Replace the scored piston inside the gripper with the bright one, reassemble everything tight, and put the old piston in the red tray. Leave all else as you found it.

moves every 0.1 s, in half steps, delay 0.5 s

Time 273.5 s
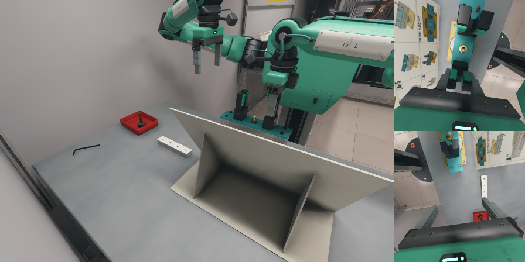C534 R511549420500600500438500422110e474521500 L560574383500600500562500579049e632526324

L504470501
L504460501
L503446500e504470508
L506440499
L524442485
L543452470500500500538
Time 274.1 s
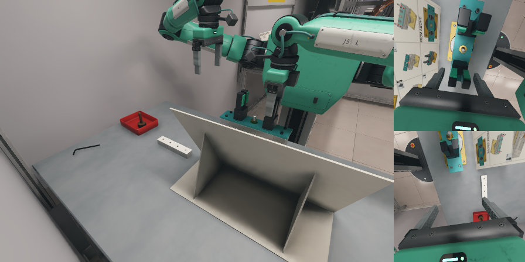C534 R511549420500600500438500422110e474521500 L560572383500600500562500579072e632525325

L562462455
L572470449
L575478444e587506478
L573482447e594494486
L565484454500500500500e588484497
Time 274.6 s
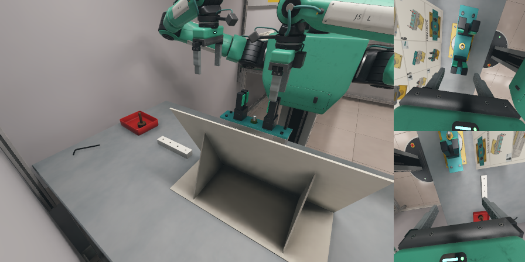C534 R511549420500600500438500422110e474521500 L561559382500600500562500579072e635518326

L552488464e570490498
L537492475
L523494483
L512498491
hold
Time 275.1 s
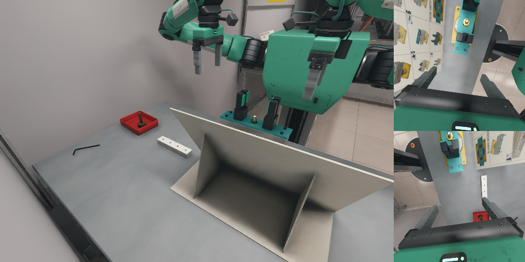C534 R512549420500600500438500422110e474521500 L578552368500600500562500579110e656518321

hold
hold
L503498502
hold
hold
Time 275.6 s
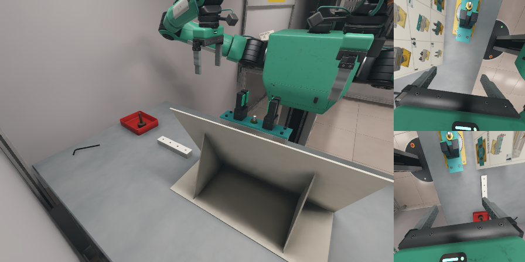C534 R512549420500600500438500422110e474521500 L587550362500600500562500579110e668517321

hold
hold
hold
hold
hold
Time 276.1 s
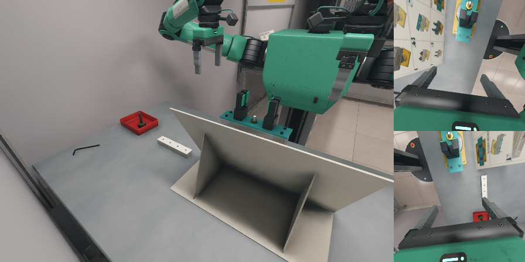C534 R512549420500600500438500422110e474521500 L587550362500600500562500579110e668517321

hold
hold
hold
hold
hold
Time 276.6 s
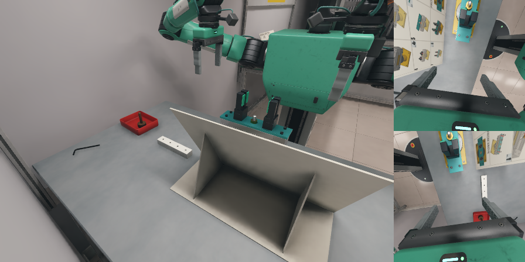C534 R512549420500600500438500422110e474521500 L587550362500600500562500579110e668517321

done
